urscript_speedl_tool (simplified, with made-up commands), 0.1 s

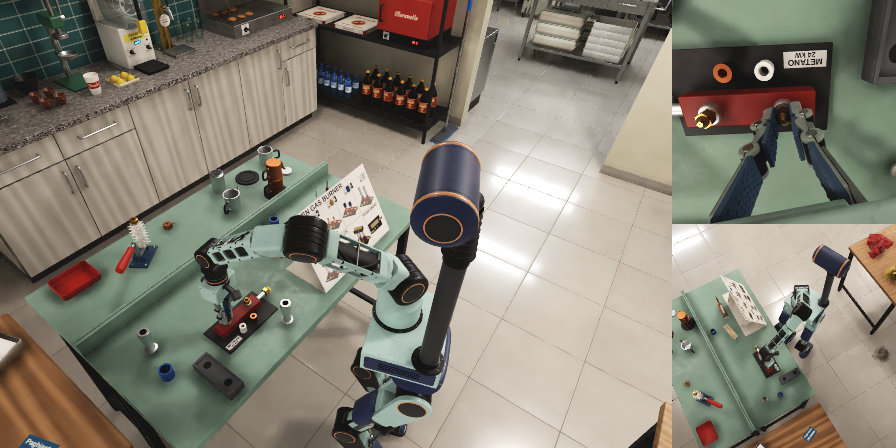R -338 1126 827, -2 100 0, -41 0 -91, 16. Base. Camera 1199, 1 66 75, 100 -1 0

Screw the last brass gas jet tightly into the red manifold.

speedl(in_tool([0.000, 0.000, 0.000, 0.02, 0.02, 1.99]), a=5)
rq_move(254)
set_base([0.000, 0.000, 0.00])
